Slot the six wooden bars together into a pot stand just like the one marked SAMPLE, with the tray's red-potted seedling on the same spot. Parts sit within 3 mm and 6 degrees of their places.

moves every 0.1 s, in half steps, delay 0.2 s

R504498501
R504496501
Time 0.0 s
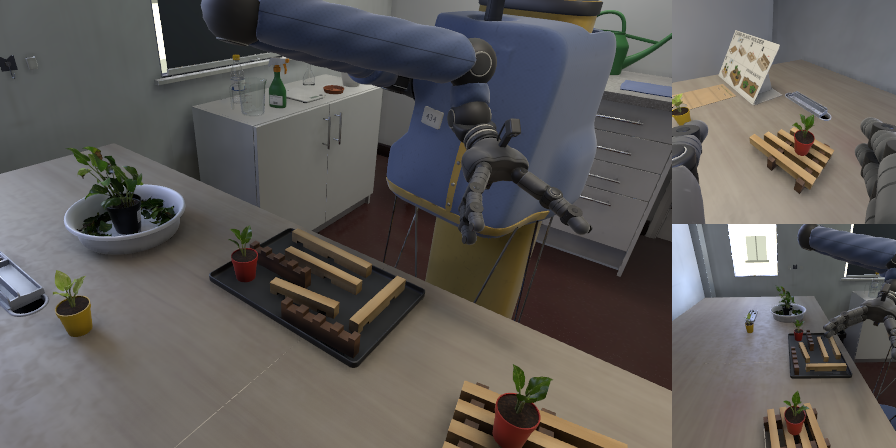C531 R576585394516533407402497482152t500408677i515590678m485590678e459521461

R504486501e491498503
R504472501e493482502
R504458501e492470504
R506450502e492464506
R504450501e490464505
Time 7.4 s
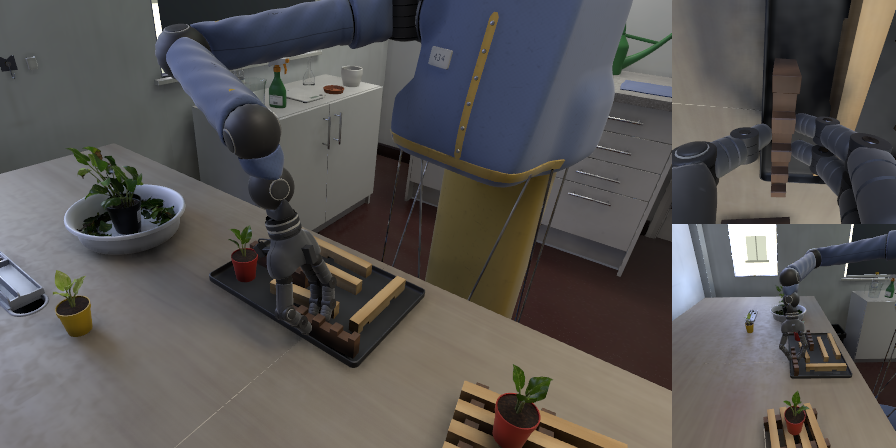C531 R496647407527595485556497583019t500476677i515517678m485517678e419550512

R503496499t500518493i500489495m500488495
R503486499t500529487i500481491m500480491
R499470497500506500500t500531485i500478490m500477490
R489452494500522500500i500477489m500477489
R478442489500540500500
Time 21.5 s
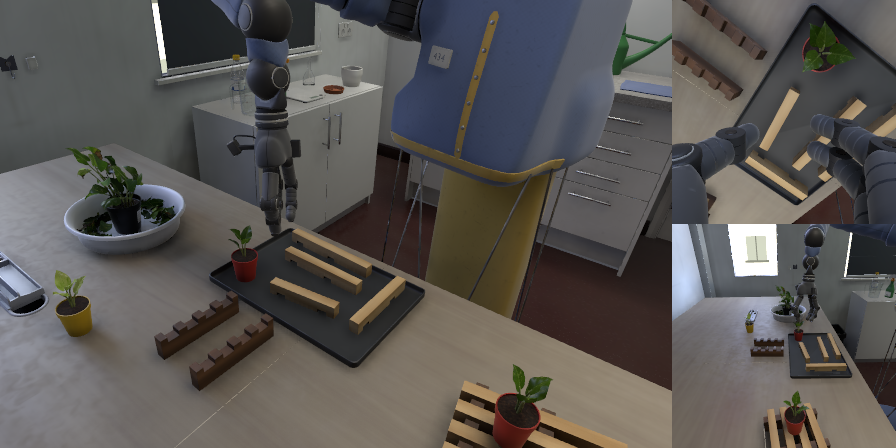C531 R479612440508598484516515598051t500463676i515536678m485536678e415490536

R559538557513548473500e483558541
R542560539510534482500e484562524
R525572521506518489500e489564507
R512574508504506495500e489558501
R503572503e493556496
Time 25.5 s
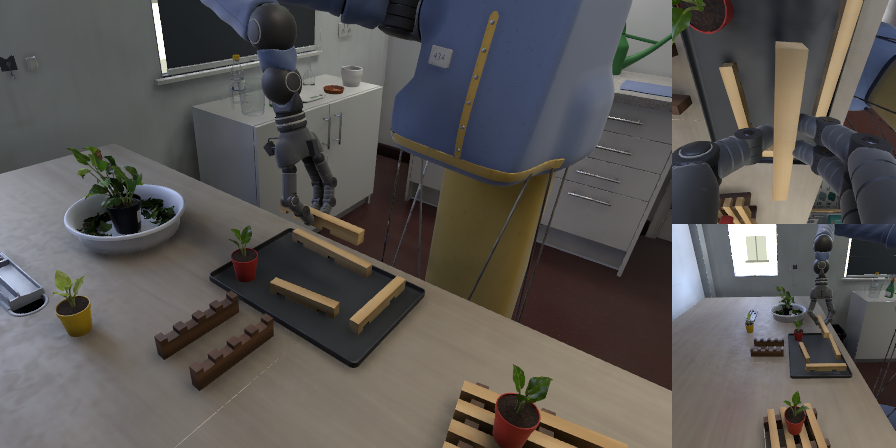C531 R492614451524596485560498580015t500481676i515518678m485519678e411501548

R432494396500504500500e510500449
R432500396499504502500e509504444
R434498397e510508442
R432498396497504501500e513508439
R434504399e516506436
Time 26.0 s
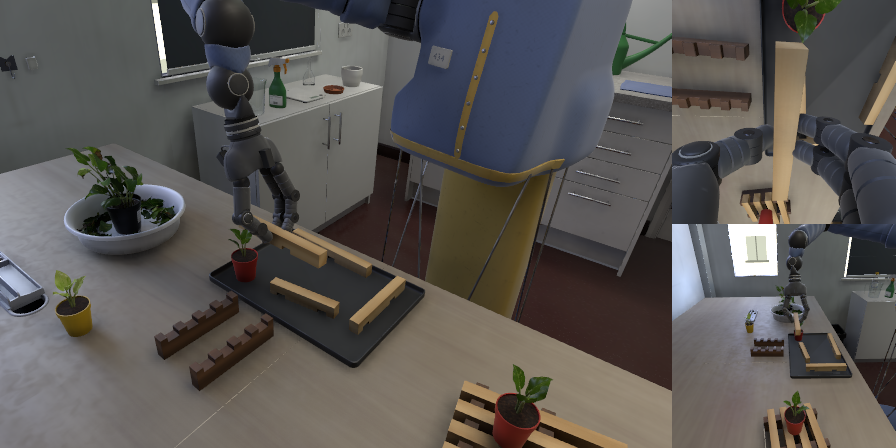C531 R473612424525596486562496579015t500481676i515518678m485519678e413498535

R444524413499504504500
R457546432
R474562458
R488570484
R499574497
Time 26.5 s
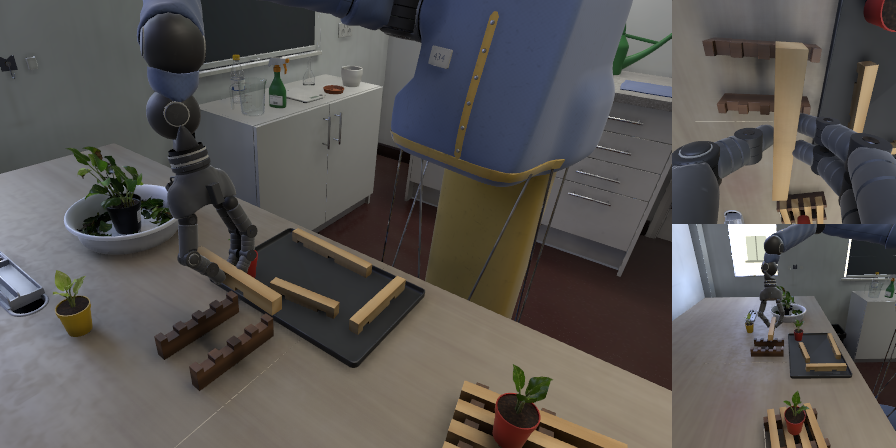C531 R458618401524596485563496577015t500481676i515518678m485519678e417501518

R501570503e496544492
R504556501e498534493
R504538501
R502518501
R502504501
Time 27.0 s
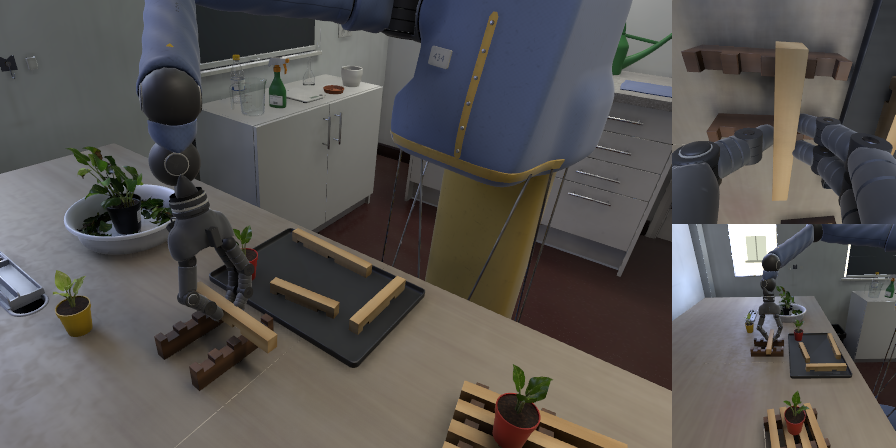C531 R457636399524596485564497577015t500481676i515518678m485519678e417512513

hold
hold
R504502501501500496500
R503508503502500494500
R501510503503500497500
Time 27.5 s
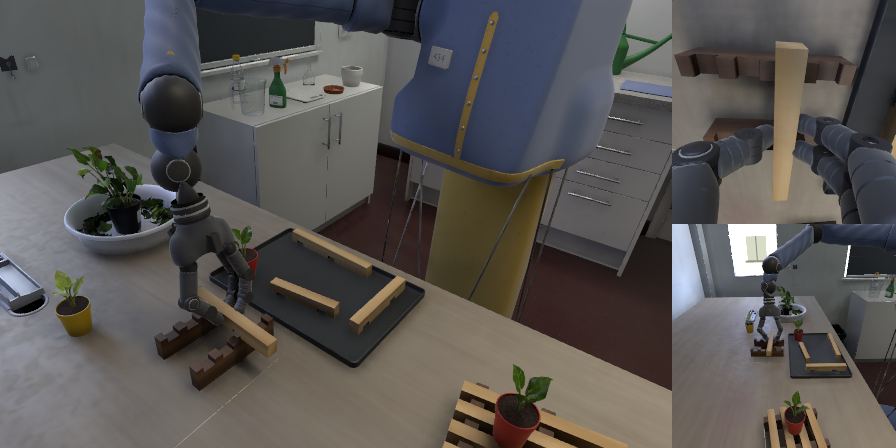C531 R457638400524596484564497577015t500481676i515518678m485519678e417514513

R502510501
R503508499500500500500
R502508501
R502508501
R504510499
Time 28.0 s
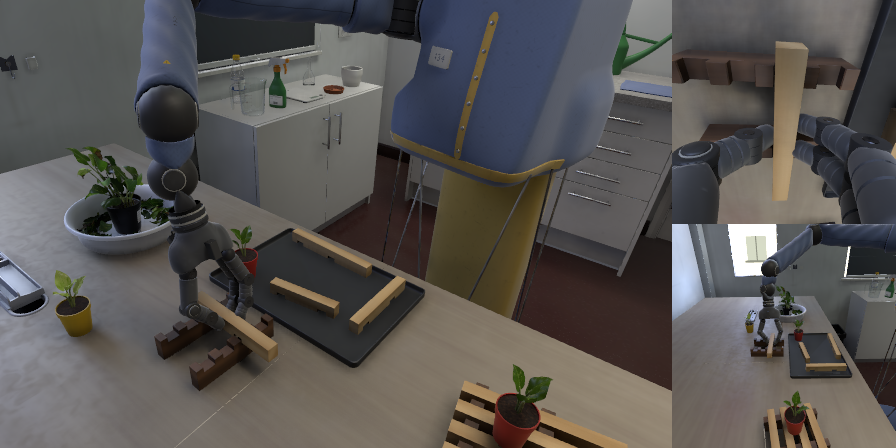C531 R457642400526595486564494577015t500481676i515518678m485519678e417516512

R504510499
R502510501
hold
hold
hold
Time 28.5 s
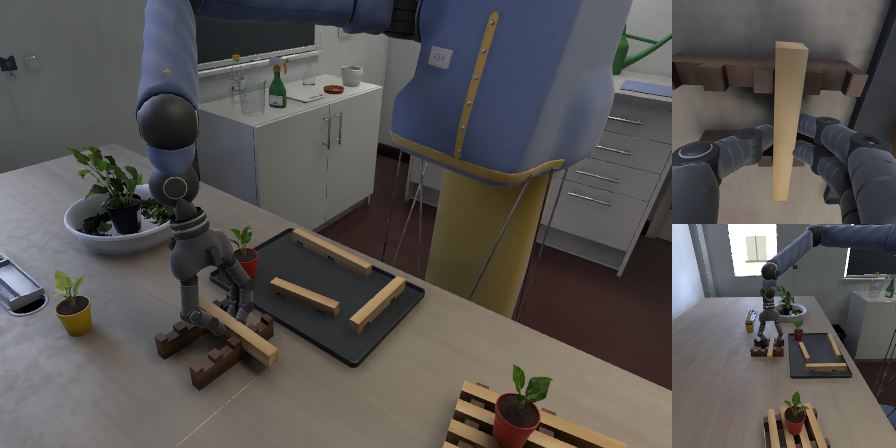C531 R457645400526595486564494577015t500481676i515518678m485519678e417518512

Rt500515494i500487495m500487495
R503496499t500501500i500499500m500499500
R503494499t500499500i500501500m500501500
R502490501t500498500i500503500m500503500
R504478501t500497499i500503499m500504499
R506464506i500503500m500503500
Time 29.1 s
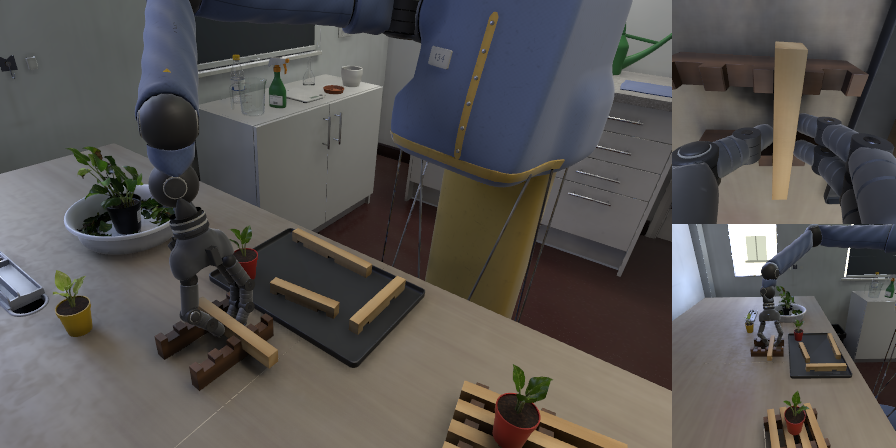C531 R457644400526595486564494577020t500478676i515520678m485521678e417518512

R517446526501500503500e496464520
R530438552504500506500t500499500i500503500
R546458580506500508500t500499501m500501500
R558484601508498509500t500498501
R561496610510498509500e490482539
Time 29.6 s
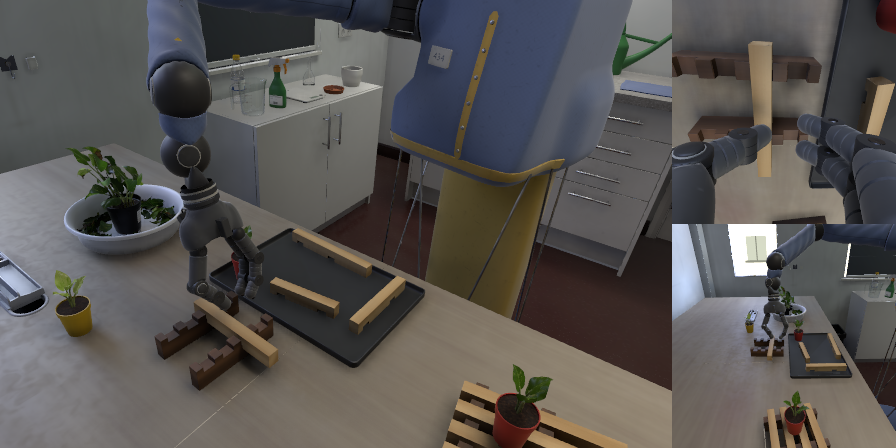C531 R461633408523596487564495577026t500476675i515524678m485524678e416510517

R561498610510498509500e494478532
R563498611510498509500e495482528
R565498613511498510500e498486518
R563498613511498510500e498490514
R563500613511498510500e500490506
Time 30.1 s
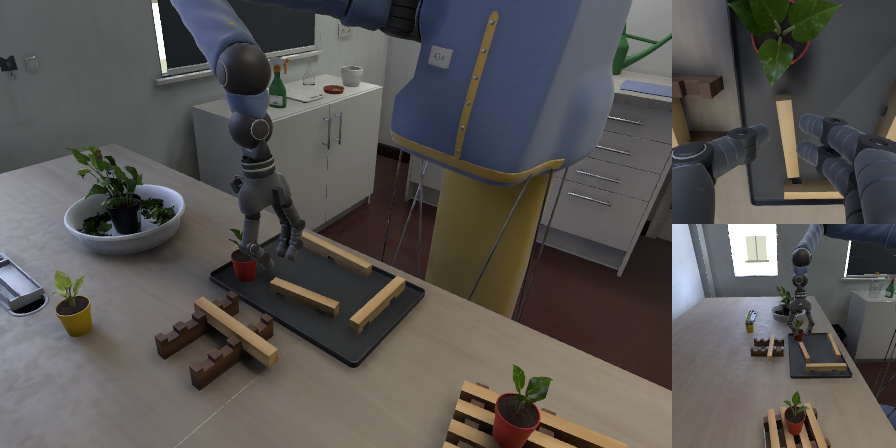C531 R477632438514599493564496577028t500474676i515525678m485525678e413505528

R563500611509500511500e503488497
R562504608509500511500e504494489
R554520593510498509500e504512476
R542540572508498507500e503530470
R525542541
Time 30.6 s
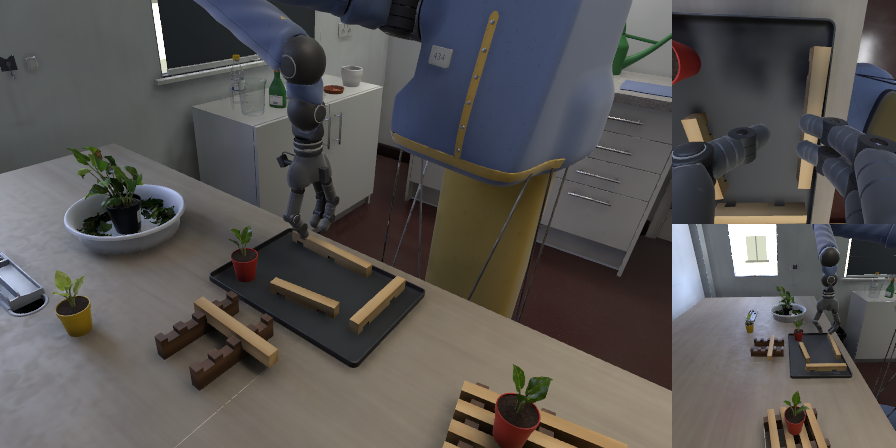C531 R493633468503600500563498577028t500474676i515525678m485525678e414501529

R510534516504500501500
R503518503
hold
R504498499
hold
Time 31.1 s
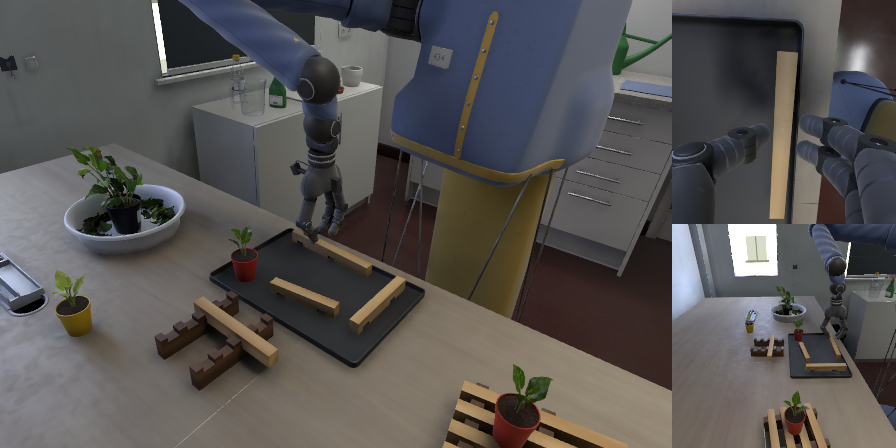C531 R497642476501600503563497578028t500474676i515525678m485525678e414508523

R503500499
R500512500
R500524500
R502524501498500499500
R502520501
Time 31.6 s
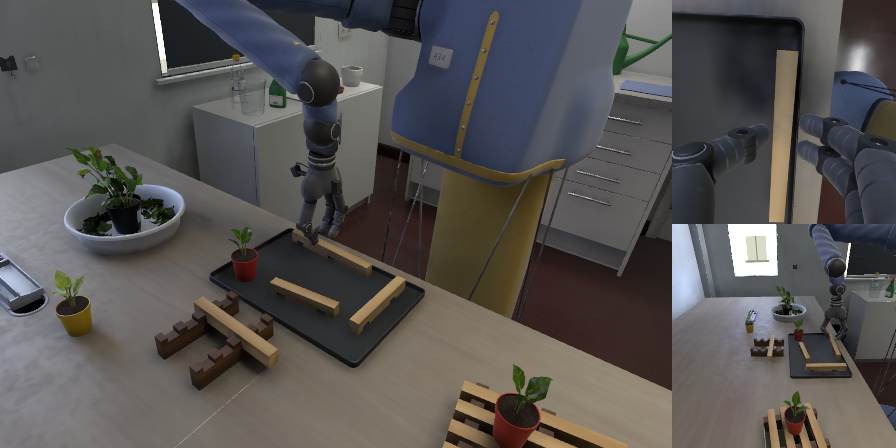C531 R497644476501600504563497578028t500474676i515525678m485525678e414509522

R504512501
R504504499
hold
R503498499
hold
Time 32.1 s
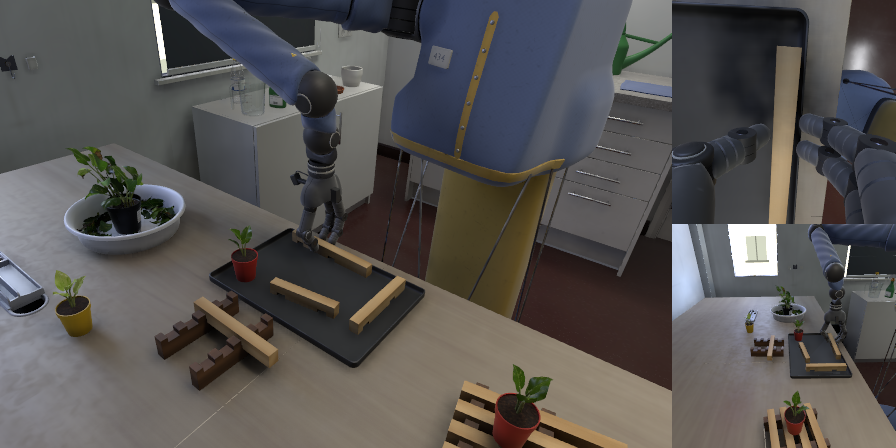C531 R497648476501600503563497578028t500474676i515525678m485525678e414514522

hold
R502498501t500504500i500496500m500496500
Ri500495500m500495500
R502498501t500504500
Rt500504500i500495500m500500499
Rt500504500i500495500m500501500
Rt500504499i500496499m500495499
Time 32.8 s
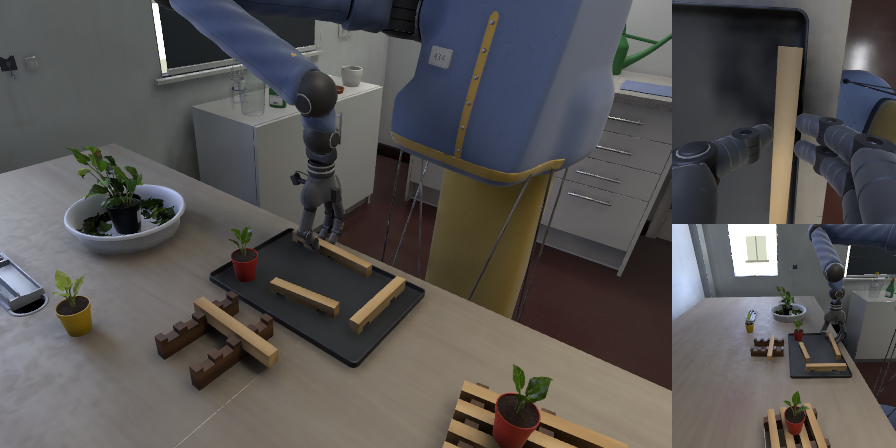C531 R497648476501600503563497578021t500478676i515521678m485522678e414514523

Rt500515493i500487495m500486496
R502500501t500526487i500479491m500478492
Rt500529485i500476490m500477491
Rm500477490
R502490501i500476490
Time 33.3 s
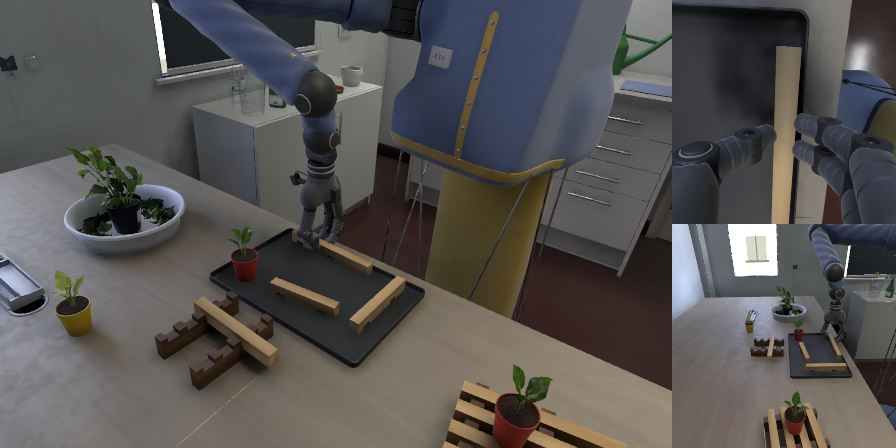C531 R497648476501600503563497578016t500481676i515519678m485520678e414514523

R503476499
R503454499e503460509
R504428499e502438520
R504410499e507426525
R504404499e507424532
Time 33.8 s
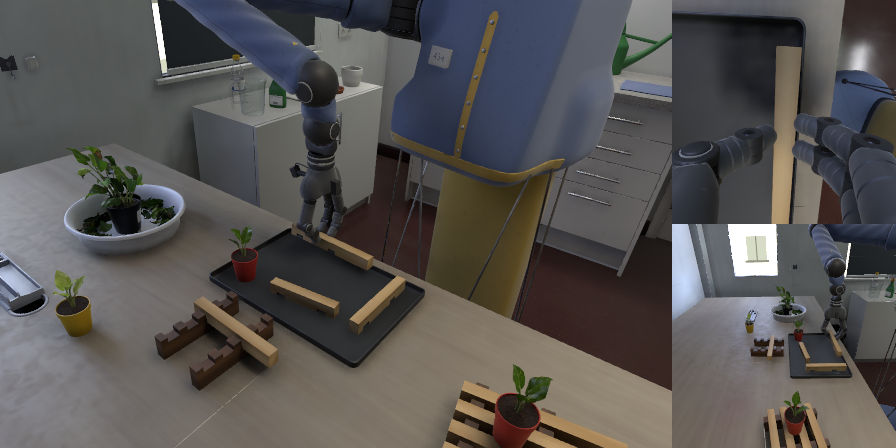C531 R497641476501600503563497578016t500481675i515519678m485519677e414510523

R500402494e507426538
R495404484e511426537
R484418459e513438525
R469444427503500499500e511462504
R458470402e507486483
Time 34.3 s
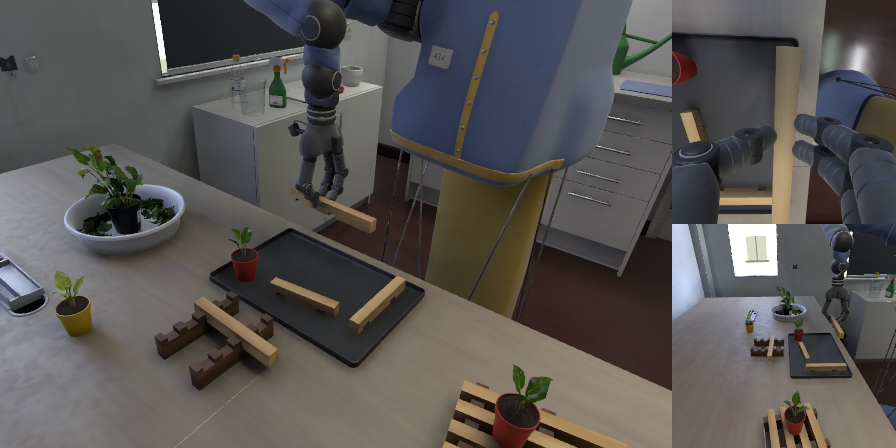C531 R496616473501600502563498578016t500481675i515519678m485519677e417488530

R453488392e508500469
R449496389500502500500e511506459
R449498389e513506454
R451498392e514508450
R451498392e517510447
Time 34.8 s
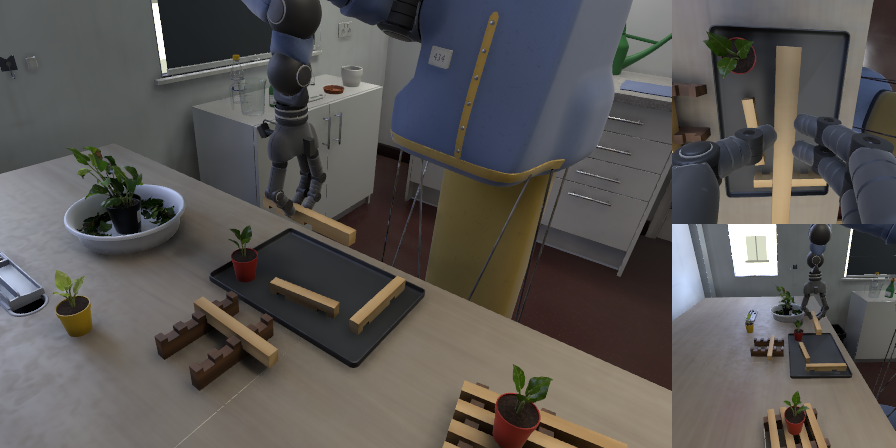C531 R483610446503600505564495577016t500481675i515519678m485519677e420483524

R451500392e520510443
R451502392499502502500e522512438
R456516402e522518438
R464540421
R477558448497500501500
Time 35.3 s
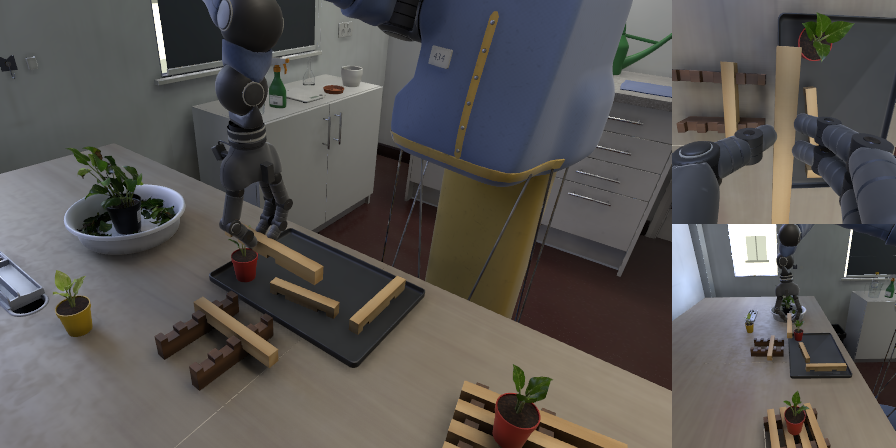C531 R468611417503600506565494576016t500481675i515519678m485519677e426484507

R489566475
R497570495
R504570501
R504560501e498540487
R504546501
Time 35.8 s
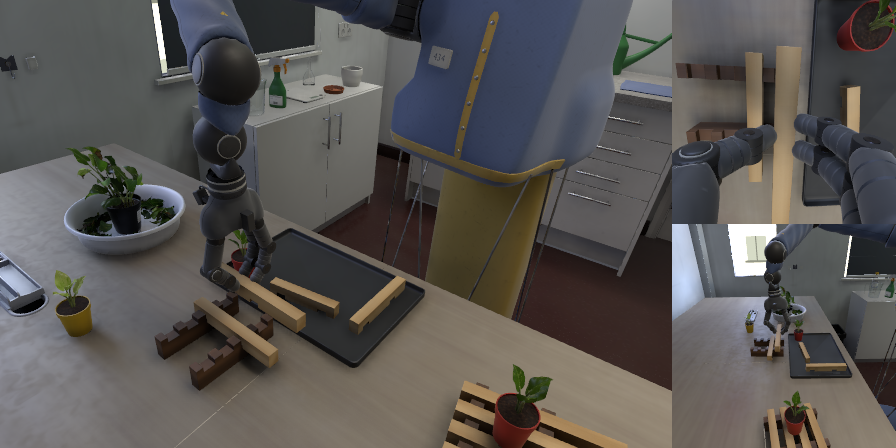C531 R463627407503600506564494576016t500481675i515519678m485519677e428495497

R502524501
R502508501
hold
hold
hold
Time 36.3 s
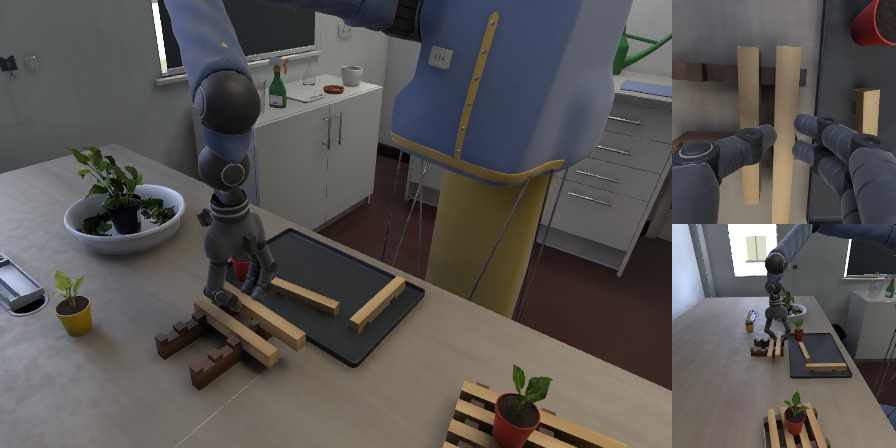C531 R464636407503600505564494576016t500481675i515519678m485519677e427501495

R502502501501500498500
R500506500503502497500
R500508500
R503508499
R502508501
R502508501
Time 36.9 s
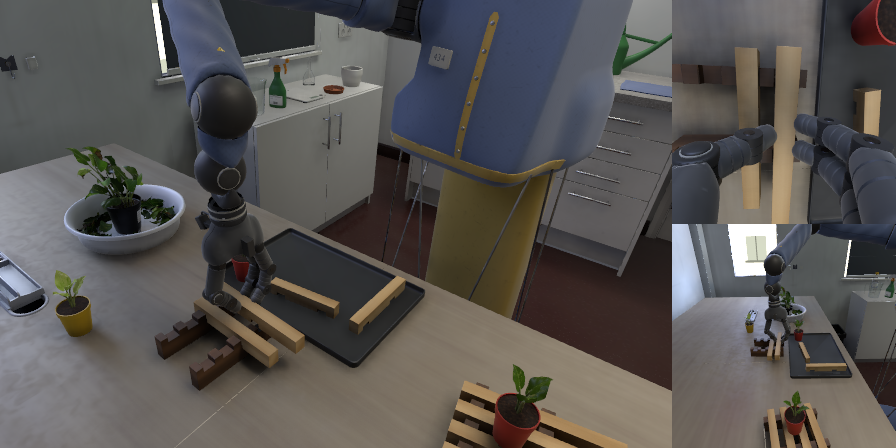C531 R463638407504600506565492576016t500481675i515519678m485519677e427503494

R502506501
R502504501
hold
hold
hold
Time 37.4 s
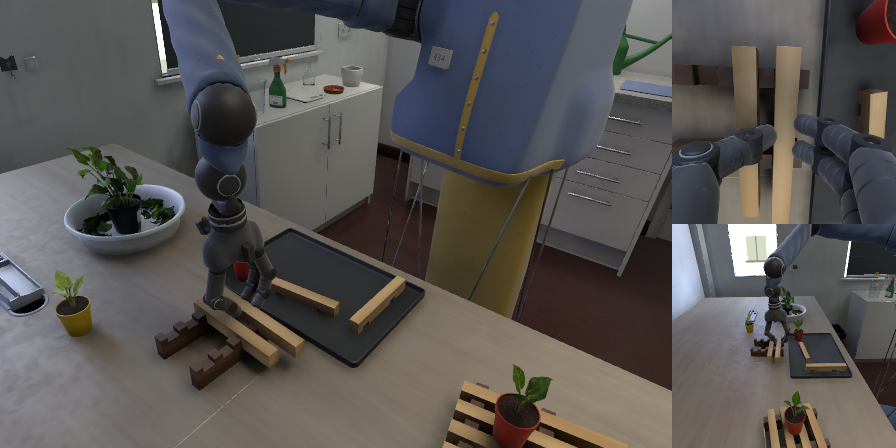C531 R463641407504600506565492576015t500481675i515519678m485519677e427505494

Rt500514494i500487495m500488495
R504496499t500501500i500499500m500499500
R504492499t500499500i500501500m500501500
R503490499t500497500i500503500m500503500
R502480501t500497500i500503500m500503500
R507468504498498499500t500492500i500508500m500508500
R523450514497494497500t500485500i500515500m500514500
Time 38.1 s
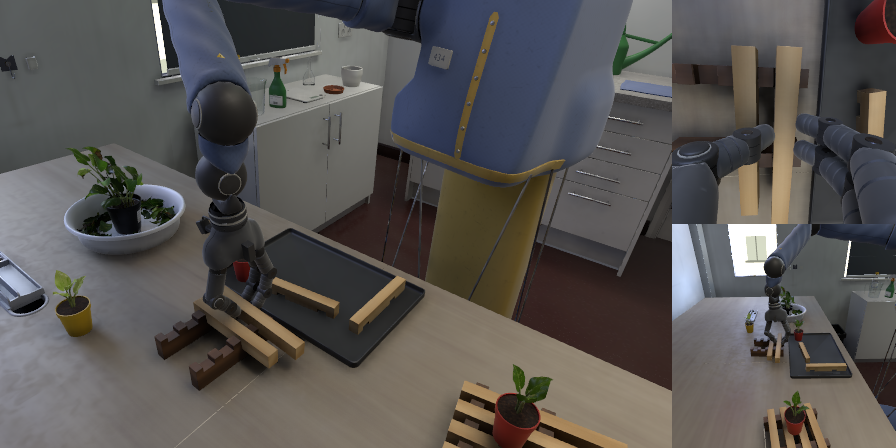C531 R463640407504600506565492576020t500479676i515521678m485522678e427504494

R541440528494492492500i500513500
R564456548490488486500t500491500e472484560
R583480562487484483500
R590502567487482483500
R583522562486482485500
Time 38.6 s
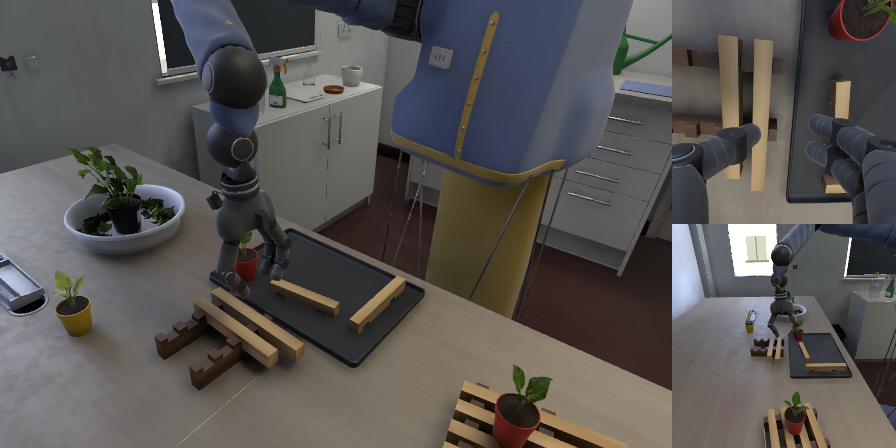C531 R472629413509600501560493580049t500464676i515535678m485535678e423498504

R561544545489488488500e475552540
R540560527494492492500e484552518
R520552511e493544502
R508536502e492532504
R504516501e494516504
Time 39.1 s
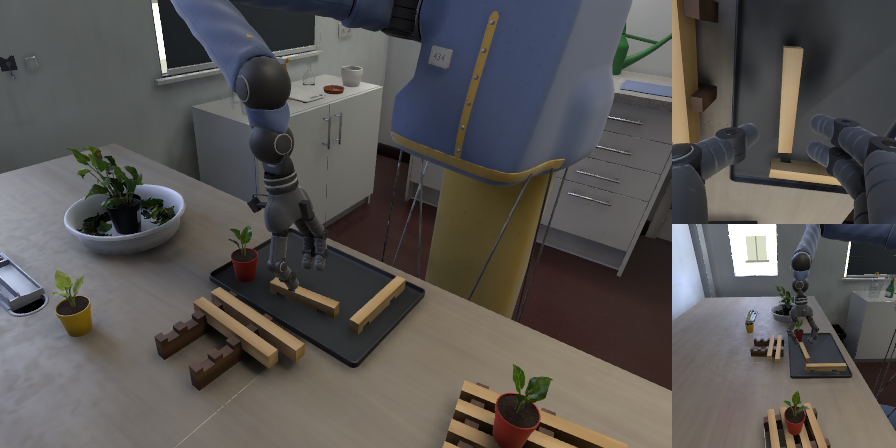C531 R490637427520598492548497588051t500463676i515536678m485536678e417508515

R501504503e496506505
Re496504505
hold
R503498499
hold
